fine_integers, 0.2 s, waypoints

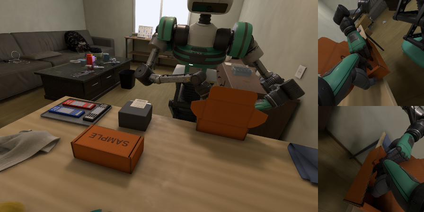R 428 134 18, 26 2 -96, -2 100 2, 23, tips 14 21 124, 15 75 125, 6 43 73, -10 41 64, -22 40 58. L 430 243 44, 11 -10 -99, 1 99 -10, 13, tips 15 -27 124, 16 -66 125, 6 -44 70, -10 -41 62, -21 -40 56. Base. Camera 1093 17 412, -86 -19 -46, -26 96 8
42810,13419,1764,-191,28759,288,2263,1375,2137,12367,1494,7453,12544,642,4346,7274,-1005,4069,6441,-2166,3959,5798,42983,24276,4397,18,30236,-1527,1301,1542,-2689,12379,1565,-6616,12491,619,-4363,6999,-963,-4088,6246,-2150,-3962,5632,0,0,0

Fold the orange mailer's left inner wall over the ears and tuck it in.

42870,13250,1375,-197,28832,230,2506,1461,1924,12399,1498,7469,12551,639,4352,7290,-1008,4070,6458,-2133,3963,5799,43045,24122,4201,-17,30254,-981,0,1590,-3890,12125,1663,-5512,12234,619,-4363,6745,-962,-4086,5993,-2149,-4012,5484,0,1,-1
